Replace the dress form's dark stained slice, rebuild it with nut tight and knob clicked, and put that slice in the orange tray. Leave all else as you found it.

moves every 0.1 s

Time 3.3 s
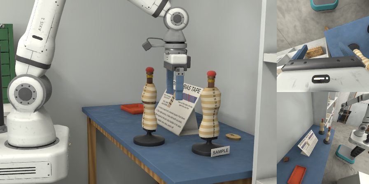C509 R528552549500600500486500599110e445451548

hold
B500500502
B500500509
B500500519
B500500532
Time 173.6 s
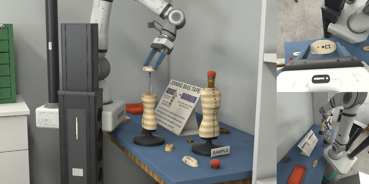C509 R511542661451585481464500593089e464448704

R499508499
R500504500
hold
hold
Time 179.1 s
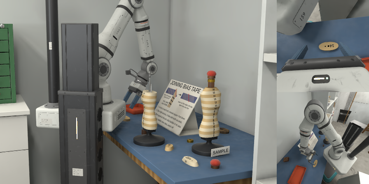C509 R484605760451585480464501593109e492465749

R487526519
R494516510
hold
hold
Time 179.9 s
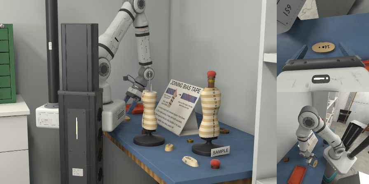C509 R481613764450585481465501594109e494471758

R501526500
R501520500
R500511500
hold
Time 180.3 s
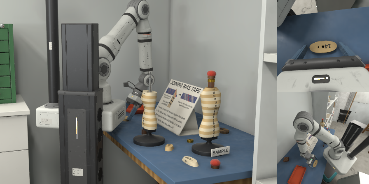C509 R482620764450585481465501594109e499478763

hold
R500500500501500500460
R500500500501500500460
R500500500500500500460
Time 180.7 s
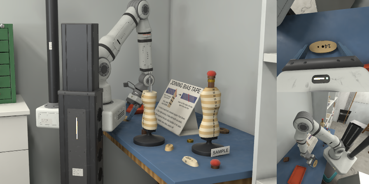C509 R482620764450585481465500594096e499478763

R500500500500500500460
R500500500500500500490
R500500499500500500490
R500500500500500500490
hold
R500500500
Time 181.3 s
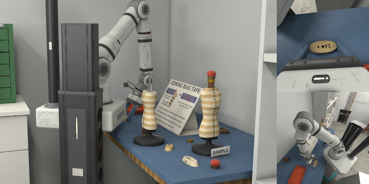C509 R482620764450585481465500594094e500478763

hold
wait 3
R502486496
R505470491
R509458482
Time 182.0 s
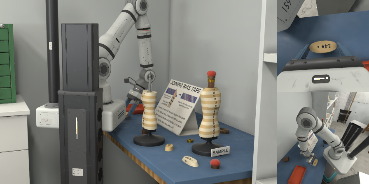C509 R483614763450585482465500594094e497473758

R512454475
R515453472
R515453470
R515454468
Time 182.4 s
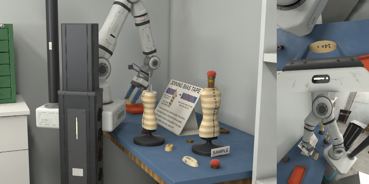C509 R489593750450585482465499594094e488459739

R514455466
R514456465
R513457464
R513459462
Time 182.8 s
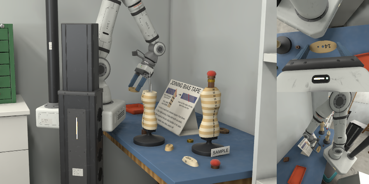C509 R494575735450585482465499594094e474451722

R513460459
R513463457
R513465456
R513467454
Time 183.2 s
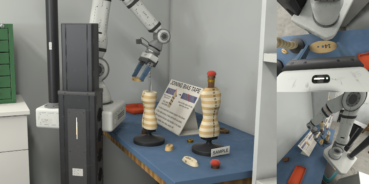C509 R499561720450585483465499594094e461448713

R513469452
R513472451
R513475450
R513477448498500500500
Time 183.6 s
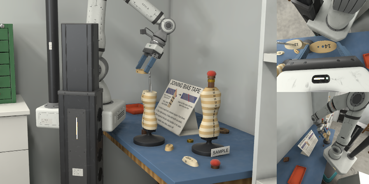C509 R504548697450585483465499594094e455447710

R513479447
R513482446
R513485446
R513490446
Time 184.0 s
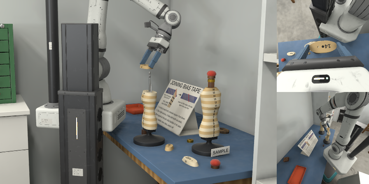C509 R508542678450585482466500594094e457448708

R512495449
R509504463
R505512479
R502512492
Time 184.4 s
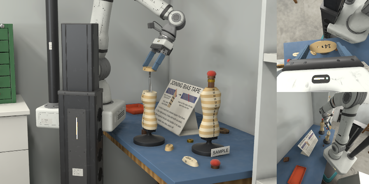C509 R511544662450585481465500594094e464448704

R502508498
R501504500
hold
hold
hold
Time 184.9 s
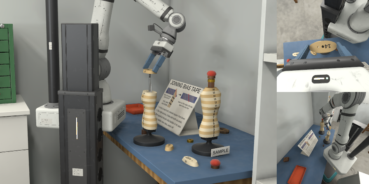C509 R511545661450585481465500594094e466449704

R500506500
R500511500
R500514500
R500513500
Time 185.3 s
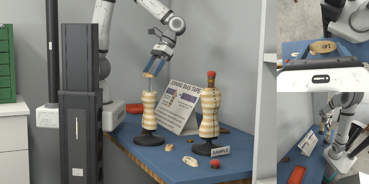C509 R511549661450585481465500594094e468449703

R500511500
R500507500
hold
R500501500
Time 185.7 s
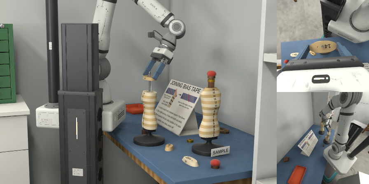C509 R511552661450585481465500594094e469449702

hold
hold
R500507500
R500515500
R501520500
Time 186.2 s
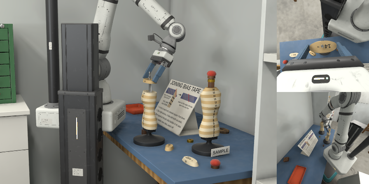C509 R511555661450585481465500594094e471450701

R501521500
R500520501
R500517500
R500512500
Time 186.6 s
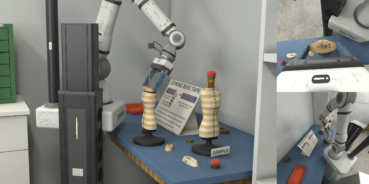C509 R511564661450585481465500594094e476451699

R500508500
hold
hold
R500501500500500500512
R500500500500500500516
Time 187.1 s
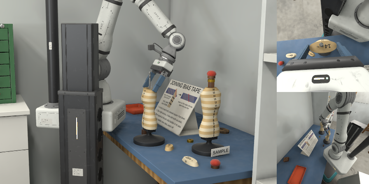C509 R511565661450585481465500594094e477452699

hold
hold
hold
R502498500
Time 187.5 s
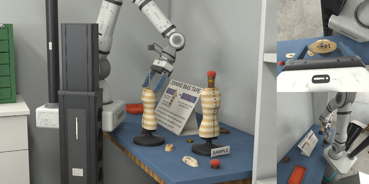C509 R511565661450585481465500594110e477452699

R508489496500504500500
R515481489500510500500
R522482476500517500500
R525488465500521500500
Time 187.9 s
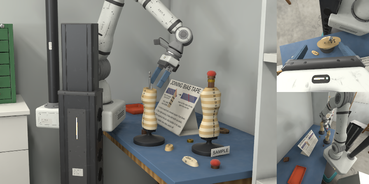C509 R517559656448585488478500597110e480453696

R521497455500525500500
R513504451500527500500
R505512451500529500500
R502519453500530500460
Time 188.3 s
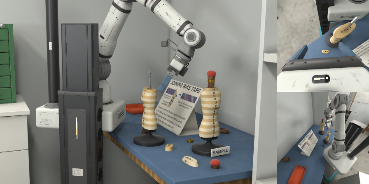C509 R522561635448585512522500598110e490461680

R502525455499531500460
R504529457499531500460
R509534461499531500500
R514538465500530499460
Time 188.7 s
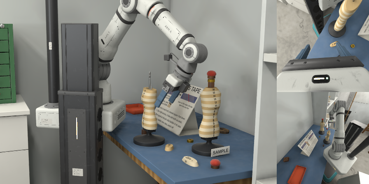C509 R525574617458584533562500578086e496474660

R519540469500529499467
R523541472499528500500
R527542476499526500500
R531543479500523499500
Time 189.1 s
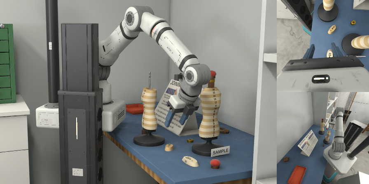C509 R534591606474584547587501548058e501491644

R532543482500517499500
R531542485499511499500
R526537490499505499500
R518529494
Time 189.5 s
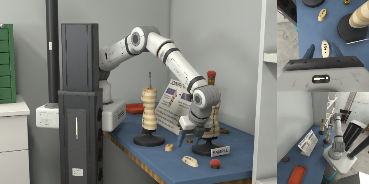C509 R545608599481584550594500535058e507511635

R510517498
R504506500499500500500
hold
hold
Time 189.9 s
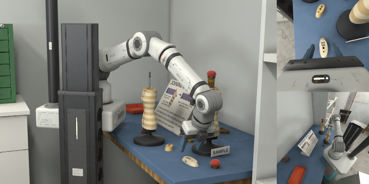C509 R547611599481585549594500535058e508515635

R500511500
R500522500
R500526500
R501520500
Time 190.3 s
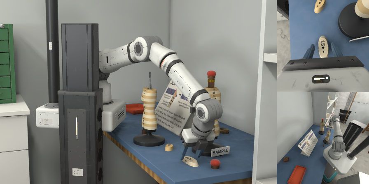C509 R547618599481585549593500536058e509520634

R500511501
hold
hold
R500499500500499500460
R500500500500499500460
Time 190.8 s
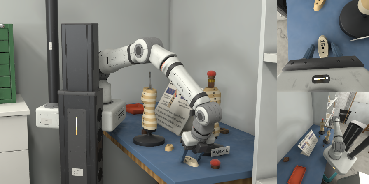C509 R547621599481585549593500536058e510522633

R500500500500500500460
R500500500500500500460
R500500500500500500460
R500500500500500500490
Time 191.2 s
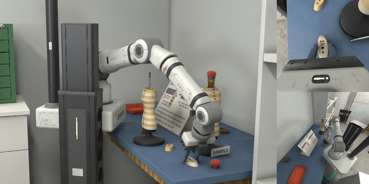C509 R547621599481585549593500536036e510522633

R500500500500500500490
R500500500500500500490
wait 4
R497486504
R493470509
R488457516
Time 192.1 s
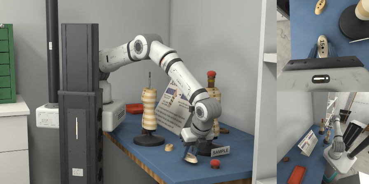C509 R546615601481585549593500536036e508516635

R484453521
R482450523
R482449524
R483449523
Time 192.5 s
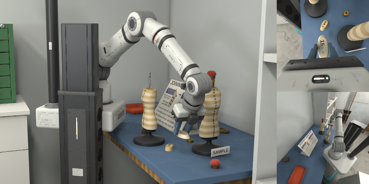C509 R539595610481585549593500536036e502494643

R484449522
R484448522
R484448523
R485449524
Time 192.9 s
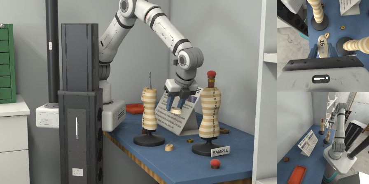C509 R532574619481585549593500536036e494477654

R485450526
R484452529
R483454532
R482459536
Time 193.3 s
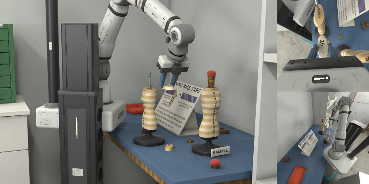C509 R527557629481585549593500536036e484463668

R481464540
R479470545
R478477547
R477486548
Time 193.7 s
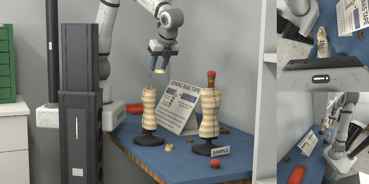C509 R518542649481585549593500536036e473453684

R479495545
R485506533
R492514518
R497513506
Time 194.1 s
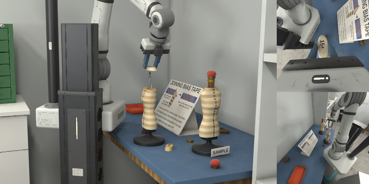C509 R512542663481585549593500536036e466450694

R499508501
hold
R500502500
hold
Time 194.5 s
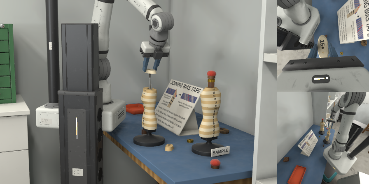C509 R511545663481585549593500536036e466450693

hold
R500505500
R500511500
R500514500
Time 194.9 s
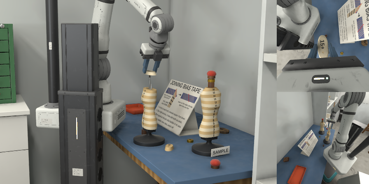C509 R511547663481585549593500536036e467450692

R500513500
R500510500
R500507500
R501504500
